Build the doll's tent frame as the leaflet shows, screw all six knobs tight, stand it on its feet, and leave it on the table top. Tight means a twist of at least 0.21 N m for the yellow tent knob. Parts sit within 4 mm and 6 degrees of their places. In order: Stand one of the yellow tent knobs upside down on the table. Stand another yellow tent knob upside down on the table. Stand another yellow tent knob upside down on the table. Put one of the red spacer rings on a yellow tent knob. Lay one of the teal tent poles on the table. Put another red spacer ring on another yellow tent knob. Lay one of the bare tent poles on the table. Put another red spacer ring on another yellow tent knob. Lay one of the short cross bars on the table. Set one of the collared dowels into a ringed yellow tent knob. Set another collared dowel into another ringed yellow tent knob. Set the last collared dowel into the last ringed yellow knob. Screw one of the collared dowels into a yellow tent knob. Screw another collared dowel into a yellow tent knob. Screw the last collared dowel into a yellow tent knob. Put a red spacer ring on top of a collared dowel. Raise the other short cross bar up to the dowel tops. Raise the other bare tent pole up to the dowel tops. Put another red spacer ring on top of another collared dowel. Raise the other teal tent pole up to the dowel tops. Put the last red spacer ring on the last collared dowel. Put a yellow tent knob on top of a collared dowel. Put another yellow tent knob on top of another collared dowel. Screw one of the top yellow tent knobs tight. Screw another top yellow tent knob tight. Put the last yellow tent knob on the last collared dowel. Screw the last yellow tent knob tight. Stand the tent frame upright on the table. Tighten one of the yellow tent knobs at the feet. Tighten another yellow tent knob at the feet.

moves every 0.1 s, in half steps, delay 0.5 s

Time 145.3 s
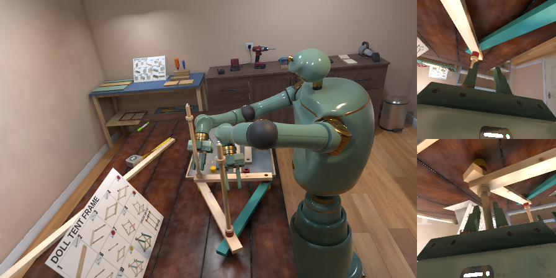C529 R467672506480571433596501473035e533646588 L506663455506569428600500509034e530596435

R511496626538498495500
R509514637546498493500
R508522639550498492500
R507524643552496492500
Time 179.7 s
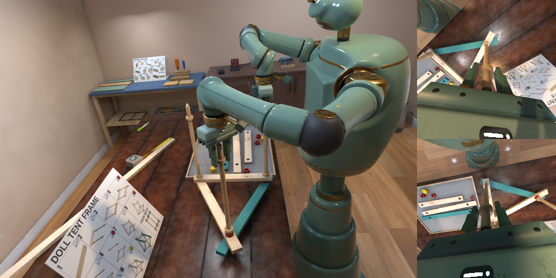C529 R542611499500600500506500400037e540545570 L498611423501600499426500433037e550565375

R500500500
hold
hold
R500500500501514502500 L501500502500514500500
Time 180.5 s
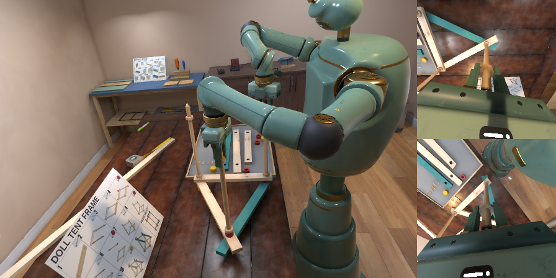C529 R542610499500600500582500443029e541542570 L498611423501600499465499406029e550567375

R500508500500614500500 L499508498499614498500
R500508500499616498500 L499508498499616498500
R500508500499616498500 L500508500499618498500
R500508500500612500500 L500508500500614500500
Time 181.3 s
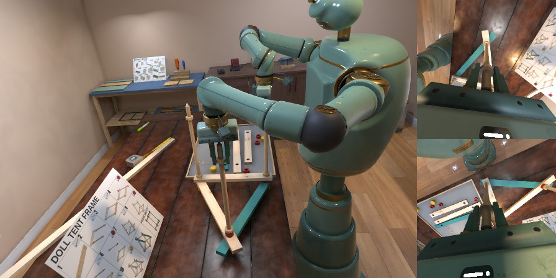C529 R542611499499600500465500406029e540547570 L498611423501600499401501511029e550563375

R500508500500614500500 L500510500500616500500
R500508500500614500500 L499510498500614500500
R500508500500614500500 L499510498500614500500e502486501
R500508500499616498500 L500510500500616500500
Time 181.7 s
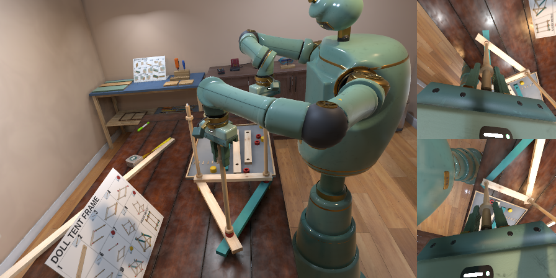C529 R542611499499600500407499463029e538551570 L498611423501600499442501582029e551561375

R498508501499614498500e494538500 L500510500500616500500
R498508501499614498500e494540500 L500510500500616500500
R499508498500614500500e495536495 L499510498500616500500
R499508498500614500500e495536495 L499510498500616500500
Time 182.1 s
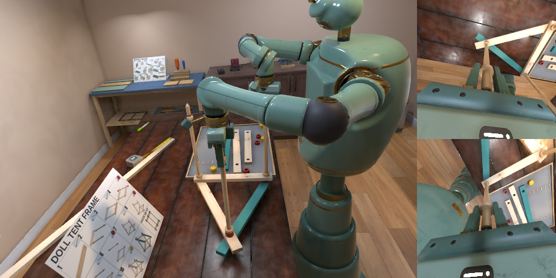C529 R542611499499600501410499544029e537555570 L498611423501600499523501597029e551559375

R500508500500616500500 L499510498499616498500
R500508500498614501500 L498510501499614498500
R500508500498614501500 L500510500500616500500
R499508498498614499500 L500510500500618500500
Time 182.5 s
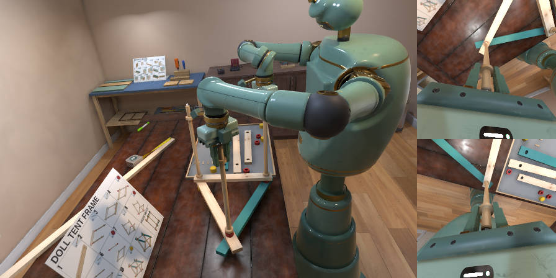C529 R542611499499600501472499596029e536561570 L498611423501600499588500548029e551555376

R499508498499614498500 L499510498500616500500
R498508499500614500500e499544490 L499510498500614500500
R498508501500614500500 L499510498500614500500
R500508500499616498500 L500510500500602500500
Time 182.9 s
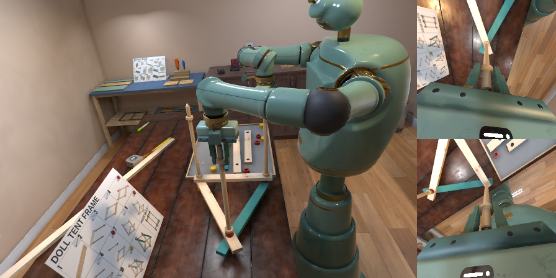C529 R543611499499600501553500585029e535567569 L498611423501600499594499466029e551554376

R500508500499614498500 L500510500500560500500
R498508501499602498500
R498508499500558500500
R499508498500520500500
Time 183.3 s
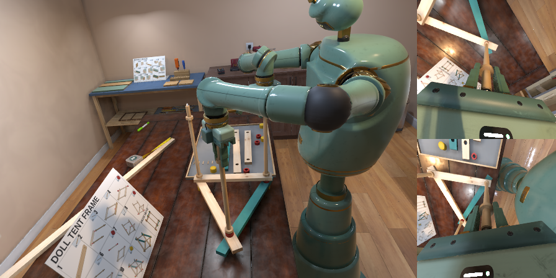C529 R542611499499600501598501517029e535574568 L498611423501600499536499407029e552552376

hold
hold
R498500501 L498500501
hold
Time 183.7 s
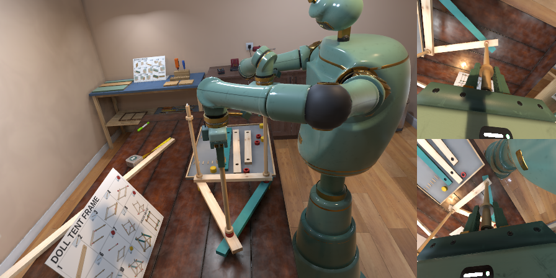C529 R542611499499600501584501445029e535581566 L498611423501600499500499400029e552551377

hold
hold
R502500499
hold
hold
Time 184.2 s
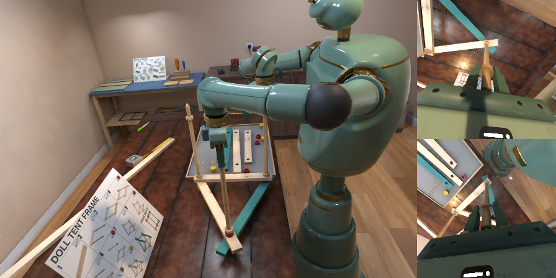C529 R543611499499600501582501442029e535581565 L498611423501600499500499400029e552551377

hold
R500500500500500500510 L502500499500500500510
R500500500500500500508 L502500499500500500508
L500500500
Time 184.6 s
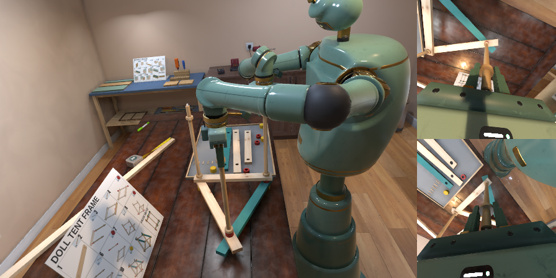C529 R542611499499600501582501443029e535581565 L498611423501600499500499400029e552551377

hold
R502502499500478500500 L502502499500478500500
R502504501500436500500 L502504499500434500500
R501504502500402500500 L502506499500400500500
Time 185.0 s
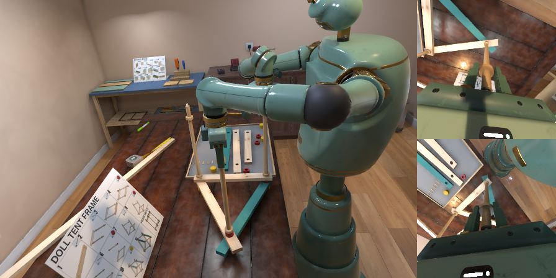C529 R542611498499600501582501443034e535581565 L498611423501600499500499400039e552551377

R500502500500388500500 L500502500500388500500
R500500500500386500500 L502500499500386500500
R502498499499386498500 L502498501500384500500
R502496501499386498500e501474510 L502498501500384500500
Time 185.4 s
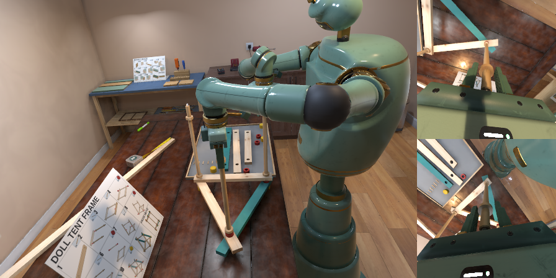C529 R542611498500600501585501448037e535581565 L498612423501600499506499400037e552551377

R501498502500388500500 L500496500500386500500
R500498500500386500500 L500498500500384500500
R500496500500388500500 L500498500500384500500e501502498
R500496500500388500500 L502498499500386500500
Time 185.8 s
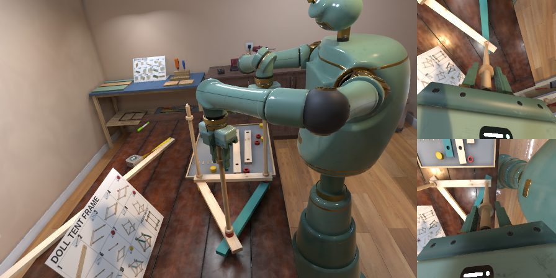C529 R542612498499600501595500533037e535572568 L498612423501600499581498442037e551554376

R502498501500386500500 L502498501498386501500
R502498501500388500500 L502498501498386501500
R500498500500388500500 L500496500501386502500
R500498500500386500500e504476501 L500498500501384502500
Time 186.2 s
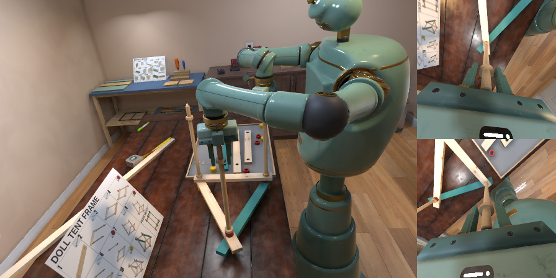C529 R542611499500600501548500587037e535568569 L498612423502600499599499512037e551556376

R502498499500386500500 L500500500500386500500
R502498499499386498500 L502500499500384500500
R501498502499388498500 L500500500500386500500
R500498500500388500500 L501500502500386500500
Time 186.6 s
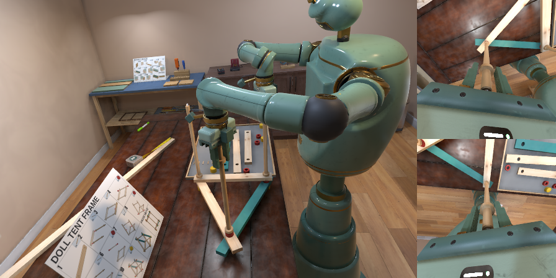C529 R542611499499600501458499591037e537558570 L498611423501600499548500588037e551558375

R500500500500386500500 L501500502500386500500
R502500499500386500500e504486499 L502498499500384500500
R502498499500388500500 L502500499500386500500
R501498502500386500500 L502500499500384500500
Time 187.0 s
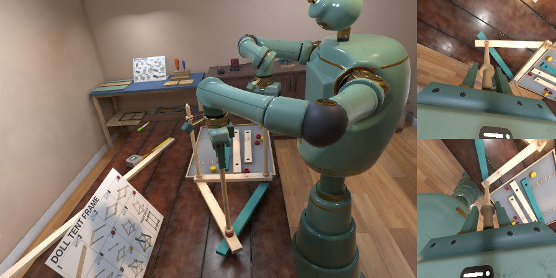C529 R542611498499600501408499539037e537555570 L498611423501600499476501597037e551560375

R501500502500386500500 L501498502500386500500
R500500500500386500500 L501498502500386500500
R502498499502388499500 L500500500500386500500e500506500
R502500499502388499500 L502500499500386500500
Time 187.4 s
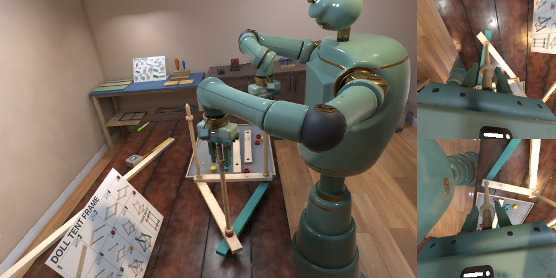C529 R542611499499600501409500459037e539550570 L498611423501600499411501546037e550563375

R502500499500386500500 L502500499500384500500
R500500500500386500500 L501500502500406500500
R501498502502386499500 L501500502502450499500
R500498500502408499500
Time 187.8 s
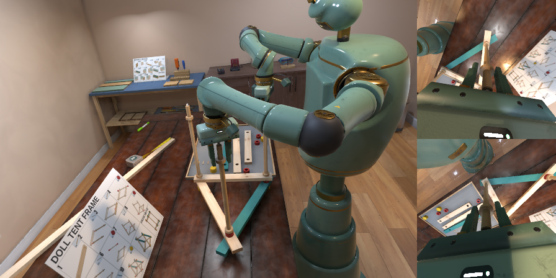C529 R542611499499600500471500404037e540546570 L498611423501600499407500464037e550566375

R502500499500452500500 L502498499500500500500
R502500499500486500463 L502498499500502500463
hold
hold
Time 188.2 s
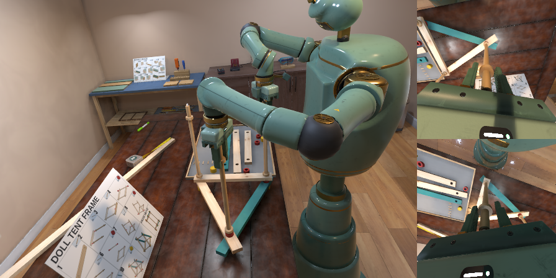C529 R542611499499600500551501414037e541543570 L498612423501600499460499408037e549568375

hold
R501500502500522500500 L500502500500520500500
R501504502500566500500e494516502 L500506500500566500500
R500508500500600500500 L500508500500602500500
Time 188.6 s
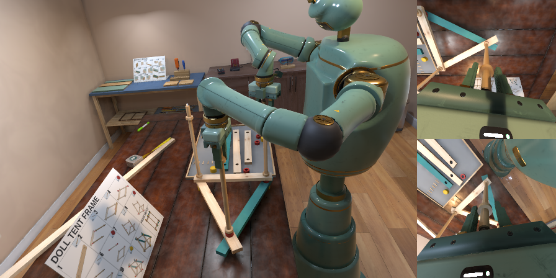C529 R542611498499600501582501443032e541542569 L498611423501600499466500406032e549568375

R500508500500612500500 L500508500500612500500
R500508500499614498500 L500508500500614500500
R500508500499612498500 L500508500500616500500
R500508500498614501500 L500508500500618500500
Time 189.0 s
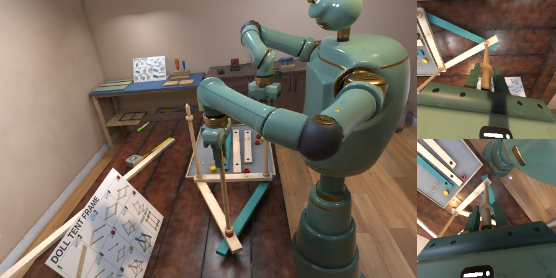C529 R542611499499600500579501438029e541542570 L498611423501600499461500408029e549568375

R500508500498614501500e492526502 L499508498500616500500
R498508501500616500500e490530503 L499508498500616500500
R498508501499614498500 L499508498500616500500
R500508500500614500500 L500510500500618500500
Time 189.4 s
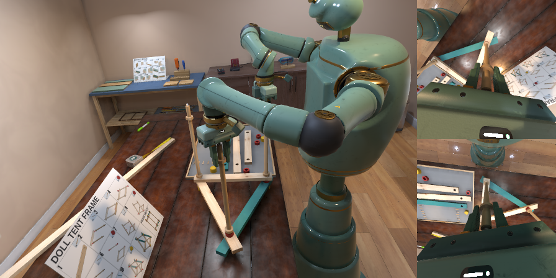C529 R542611499499600501513501401029e540545570 L498611423501600499408501462029e550565375

R500508500500616500500 L500510500500618500500
R500508500500614500500 L500510500500616500500
R498508499500614500500 L500510500500616500500
R499508498500614500500 L498510499500614500500
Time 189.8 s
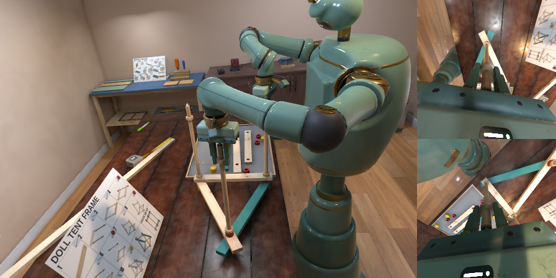C529 R542611499499600501435500424029e539549570 L498612423501600499410501544029e550563375

R500508500498614501500e492536502 L499510498500616500500e504484501
R500508500498614501500 L499510498500616500500e502486501
R498508501498614499500 L500510500500618500500
R498508499499614498500 L500510500499616498500
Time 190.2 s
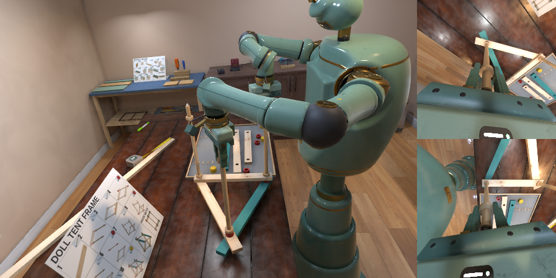C529 R542611499499600501400499497029e538553570 L498612423501600499475501597029e551560375

R499508498499614498500 L499510498499616498500
R499508498499614498500 L499510498499616498500
R500508500500614500500 L500510500499616498500
R500508500500614500500e496544493 L500510500499616498500
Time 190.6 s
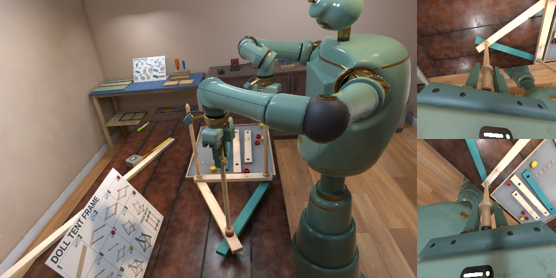C529 R543611499499600501431499572029e537558570 L498612423501600499555501583029e551557375

R500508500498614501500 L499510498499616498500
R499508498498616499500 L499510498499616498500
R498508499499614498500 L500510500500616500500
R498508499500614500500 L500510500500618500500
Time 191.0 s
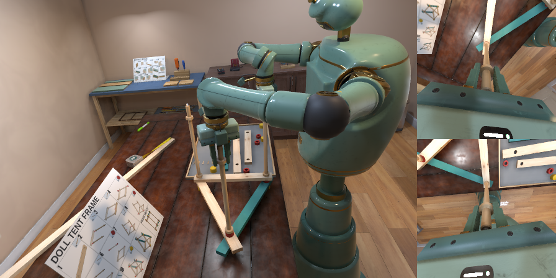C529 R542611499499600501507499600029e536564570 L498612423501600499599499514029e551556376

R500508500500614500500 L499510498499616498500
R500508500500614500500 L499510498499594498500e501492502
R499508498499612498500 L499510498500548500500e501492502
R499508498498592499500 L500510500500516500500e500498500
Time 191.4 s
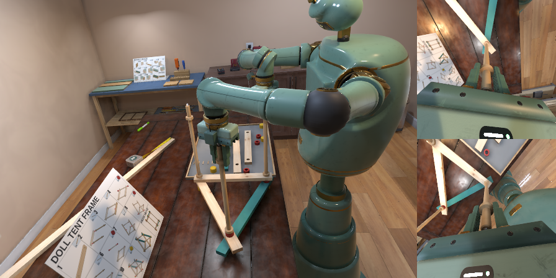C529 R543611499499600500579501562029e535571569 L498612423501600499576499435029e551554376

R500508500499548498500
R498508501499516498500
L499510498
hold
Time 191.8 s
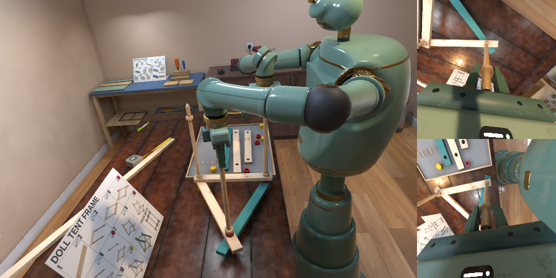C529 R543611499499600501598501483029e535577567 L498612423501600499507499400029e552552377

R499500498500500500500 L498500501
hold
hold
R501500502
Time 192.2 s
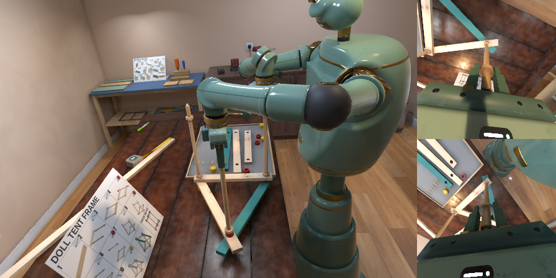C529 R543611499499600501583501444029e535581566 L498612423501600499500499400029e552551377

hold
hold
hold
R500500500500500500510 L500500500500500500510
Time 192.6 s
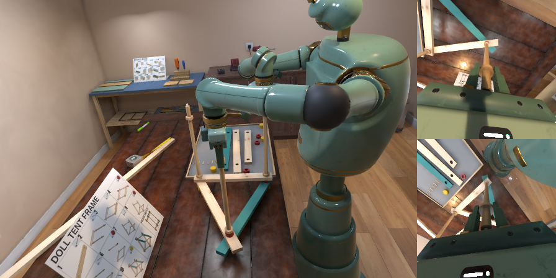C529 R542611498499600501582501443029e535581566 L498612423501600499500499400029e552551377

R500500500500500500508 L502500499500500500508
hold
R502502499500470500500 L502502499500470500500
R502506499500426500500 L502506499500424500500
R502504499500396500500 L502506499500396500500
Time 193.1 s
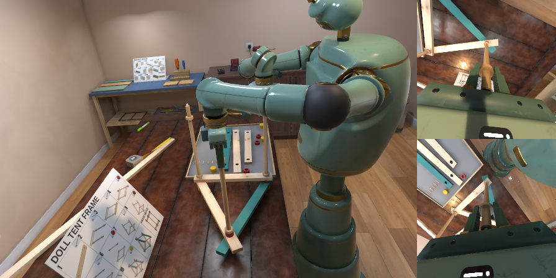C529 R542611499499600501582501443029e535581566 L498612423501600499500499400029e552551377

R502500499500388500500 L500502500500386500500
R501498502500386500500 L500498500500384500500
R501498502500388500500 L502498499500386500500
R502498499500388500500e501470504 L502498499500386500500
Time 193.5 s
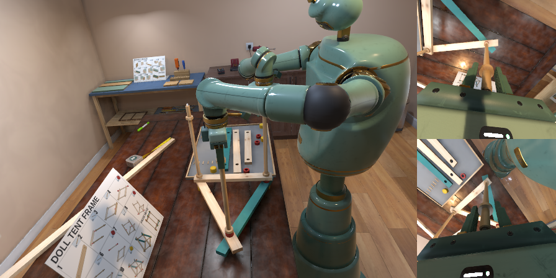C529 R542611498500600501587501450037e535580566 L498612423501600499508499400037e552551377

R502498499500386500500 L502498499500384500500
R500498500500386500500 L500498500500384500500
R501496502500388500500 L501498502498386501500
R500496500500388500500 L502498501498386501500
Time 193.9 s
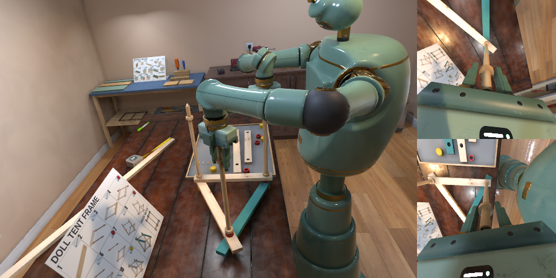C529 R542612498499600501596500528037e535573568 L498613423501600499578498437037e551554376

R502498499500386500500 L501498502501386502500
R502498499500388500500e502478501 L502498499501386502500e503504497
R500496500500388500500 L502498499500386500500
R501498502500388500500 L500498500500386500500
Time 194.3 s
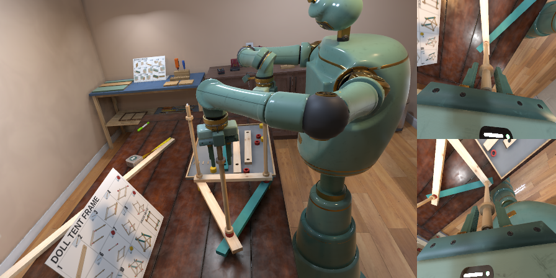C529 R542612498499600501544500590037e536566570 L498612423501600499599499517037e551556376

R501498502500386500500 L500500500500384500500
R501498502502388499500 L500500500500386500500
R502498499500386500500 L502500499500386500500
R502500499500386500500 L502498499500384500500
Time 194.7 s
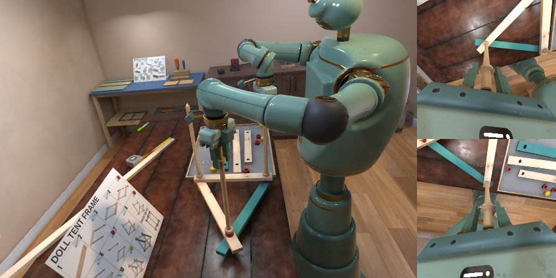C529 R542611498499600500463499593037e536560570 L498612423501600499553500585037e551558375

R502500499500388500500 L502500501500386500500
R500498500500386500500e504486499 L501500502500386500500
R500498500501386498500 L500500500500386500500
R500500500502386499500 L500500500500384500500
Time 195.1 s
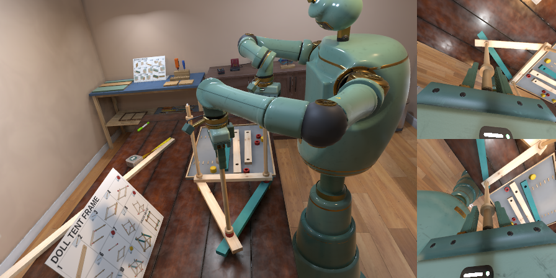C529 R542611499499600501407499536037e538554570 L498612423501600499472501596037e551560375

R502500499500386500500 L502500499500384500500
R502500499500388500500 L502498501500386500500
R501500502500388500500 L501498502500386500500
R501498502500388500500e502494501 L501500502500386500500e497506503
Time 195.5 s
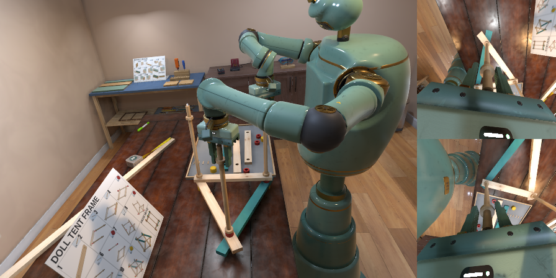C529 R542611498499600500411499454037e539550570 L498612423501600499410501543037e550563375

R500498500502388499500 L500500500500388500500
R502500499502388499500 L502500499500416500500
R502500499502386499500 L502500499500460500500
R502498499500414500500 L500498500500490500500
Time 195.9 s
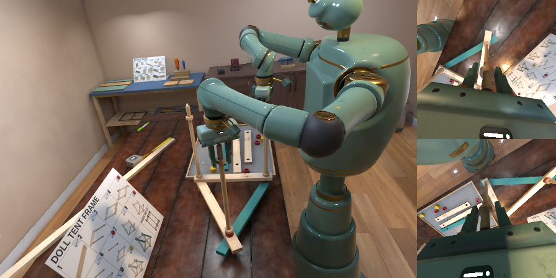C529 R542611498499600501485500401037e540545570 L498612423501600499413500450037e550567375

R500498500500460500463 L501498502500500500463
R501500502
hold
L502500499
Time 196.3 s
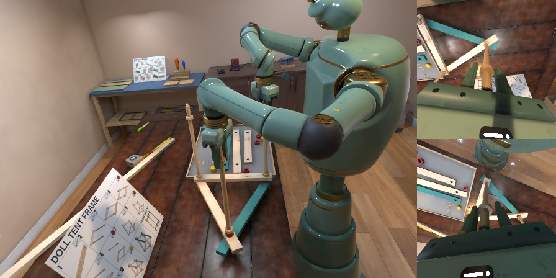C529 R542611499499600501563501422037e541543569 L498612423501600499464499407037e549568375

hold
R501504502500528500500 L500502500502530499500
R501508502500574500500 L500506500500574500500
R500508500500604500500 L500508500500604500500
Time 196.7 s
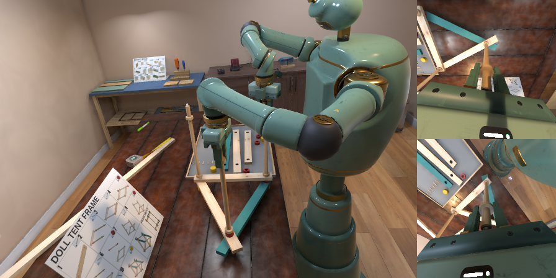C529 R542611498499600500582501443029e541542569 L498612423501600498466499406029e549568375

R500510500499612498500 L500508500499614498500
R500510500499614498500 L500508500499616498500
R500510500499614498500 L499508498499614498500
R500510500500614500500 L499508498499616498500
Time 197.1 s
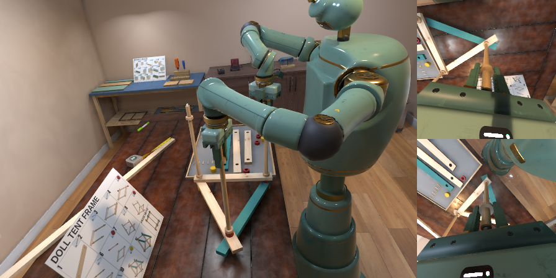C529 R542611499499600500566501424029e541543570 L498612423501600499443499418029e550567375

R500510500500614500500e492526500 L500508500499616498500
R500510500500614500500e490530503 L500508500499614498500
R498510501499614498500 L500508500499616498500
R498510501498614501500 L499510498499616498500
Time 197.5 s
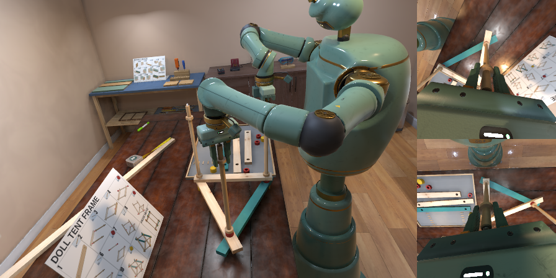C529 R542611499499600501499501400029e540545570 L498612423500600499403500477029e550565375

R500510500500614500500 L501510498500616500500
R500510500500616500500 L501510498500616500500
R499510498500616500500 L499510498500618500500
R498510499499614498500 L498510501499616498500
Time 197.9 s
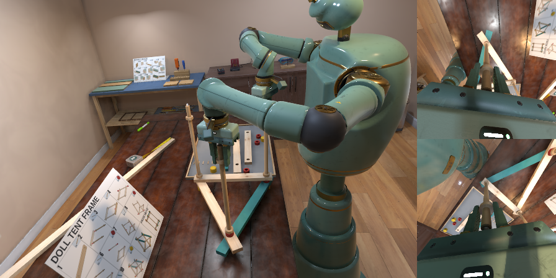C529 R542611499499600501426500433029e539548570 L498612423501600499418501557029e550563375

R498510501498614499500e492538502 L498510501500616500500e501484504
R498510501498614501500e493540504 L499510498500614500500
R500510500500616500500e493540498 L499510498500616500500
R499510498499614498500e495534495 L499510498500616500500
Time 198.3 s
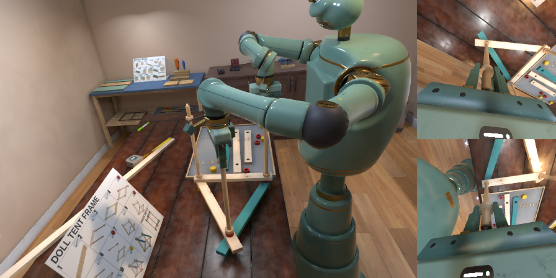C529 R543611499499600501402499521029e538553570 L498612423501600499500501600029e551560375

R499510498499614498500e495536497 L499510498500618500500
R498510499499614498500 L500510500498616501500
R500510500499614498500 L500510500498614501500
R500510500500596500500 L499510498499596498500
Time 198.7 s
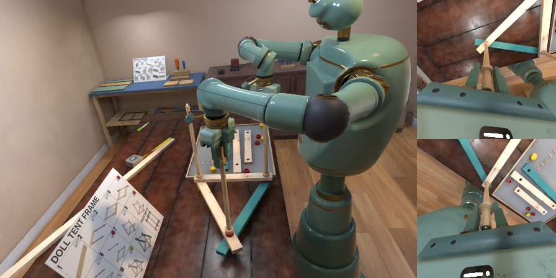C529 R542611499499600500441499580029e537558571 L498612423501600499567500575029e551557375

R500510500500564500500 L498510499499566498500
R498510499499546498500 L499510498500546500500
R498510501499540498500 L499510498500540500500
R498510501500538500500 L499510498500540500500
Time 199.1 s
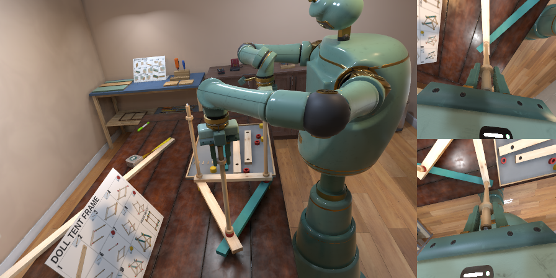C529 R542611498499600501520499598029e536564570 L498612423501600499600499498029e551555376

R500510500500538500500 L498510499500540500500
R498510499500558500500 L498510499500558500500
R498510499499588498500 L498510499500588500500
R498510499498608499500e500546492 L499510498500608500500
